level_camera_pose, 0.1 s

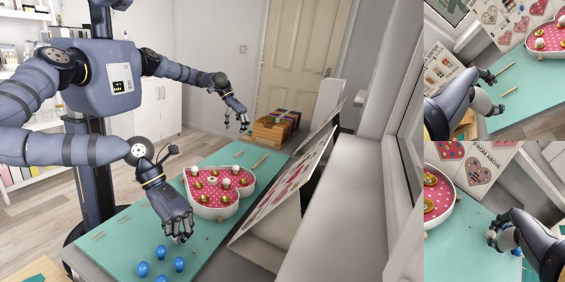R -62 438 449, 0 100 0, 84 0 -55, 18, tips 16 30 124, 24 63 126, 6 63 126, -10 40 64, -21 40 57. L 123 347 994, 0 100 0, -84 0 54, 56, tips 15 -11 124, 24 -82 126, 6 -82 125, -10 -40 66, -22 -39 59. Base. Camera 489, 2 39 92, 100 -6 0
R485610362500600500584500445018t500500500i500500500m500500500r500500500l500500500 L531587499500600500416500554056t500500500i500500500m500500500r500500500l500500500 B500500500

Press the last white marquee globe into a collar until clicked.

R485605363500600500584500445003t501510497i499494498m500494498r500500497l500500499 Li501500500m500501500l501500500
